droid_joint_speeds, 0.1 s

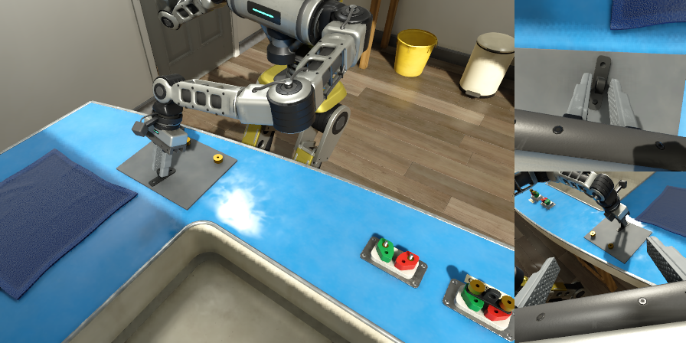R joints 8 56 58 139 -52 93 -3, 250 -246 323, 46 77 -44, 86 -50 2, 110. L joints 86 18 -96 92 -116 78 78, 510 28 38, 37 0 -93, 1 -100 0, 22. Torso joints 399. Base. Camera 784 671 688, -48 -51 -72, -71 70 -3

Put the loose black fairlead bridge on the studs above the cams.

[0.00, 0.00, 0.00, 0.00, 0.00, 0.00, 0.00, 0.00, -0.04, 0.01, -0.02, -0.02, -0.04, -0.04, 0.00, 0.80, 0.000, 0.000, 0.000, 0.00]
